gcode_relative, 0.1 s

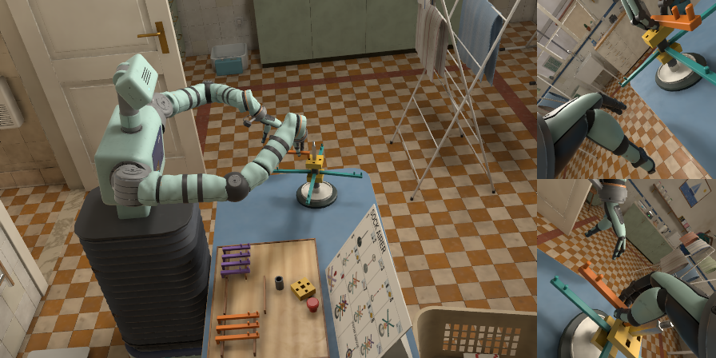R 589 74 200, 1 2 -100, 24 97 2, 7, tips 13 30 104, 20 50 105, 6 49 105. L 505 242 150, 0 0 -100, -100 0 0, 81, tips 13 10 103, 18 -89 104, 3 -90 105. Base. Camera 556 -1429 1256, -5 79 -61, 99 -2 -10

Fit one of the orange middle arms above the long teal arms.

T1 G91 G1 X-0.3 Y-0.2 Z-2.3 A0.0 B0.0 C0.0 S0.0
